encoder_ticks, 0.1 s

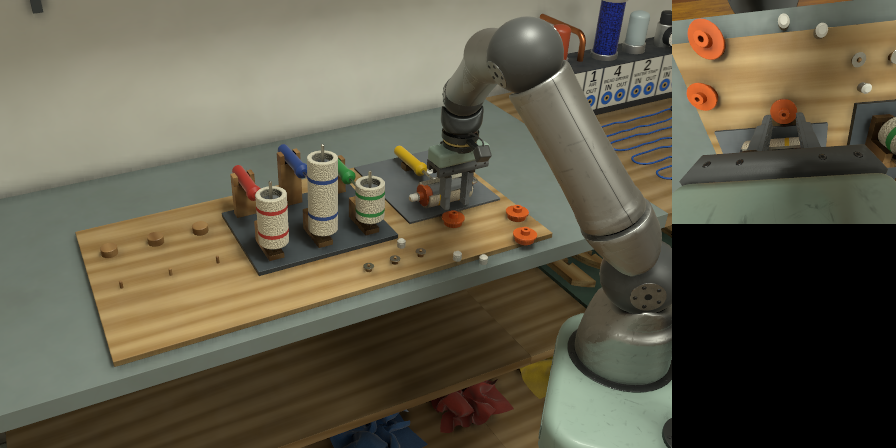R joints -12 30 -63 116 34 54 -24, 378 -273 68, 0 0 -100, 71 70 0, 34. Torso joints 467. Base. Camera 144 995 825, 30 -79 -54, -94 -35 -1
1914,2392,1329,3371,2432,2665,1774,34,467,0,0,2048

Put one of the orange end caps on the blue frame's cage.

1933,2409,1351,3377,2447,2646,1759,34,467,0,0,2048
